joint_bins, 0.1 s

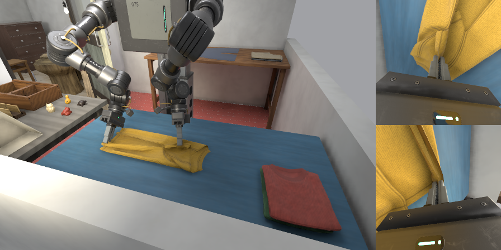R joints 75 -3 -129 101 -72 -67 112, 498 -57 32, 72 3 -69, 69 4 72, 4. L joints 85 10 -143 124 -73 -53 142, 422 248 45, 47 20 -86, -82 -26 -51, 3. Torso joints 774. Base. Camera 989 496 527, -79 -29 -54, -34 94 -1

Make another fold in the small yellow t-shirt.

128 128 128 128 128 128 128 0 127 126 127 127 125 128 133 3 128 128 128 128
